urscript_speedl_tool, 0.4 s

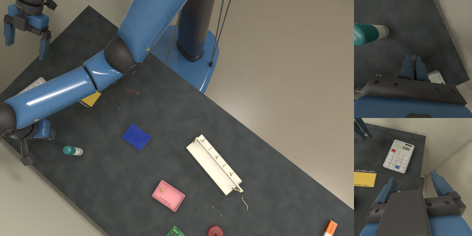R -470 724 364, -40 69 -60, -91 -21 36, 94. L -405 782 99, -4 100 -3, -100 -4 -2, 13. Base. Camera 832, 0 98 19, 100 0 0

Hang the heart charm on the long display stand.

speedl(in_tool([0.000, 0.000, 0.000, 0.00, 0.00, 0.00]), a=5) # right
rq_move(0) # right
speedl(in_tool([-0.018, -0.088, -0.109, -0.27, 0.12, -1.25]), a=5) # left
rq_move(230) # left
set_base([0.000, 0.000, 0.000])
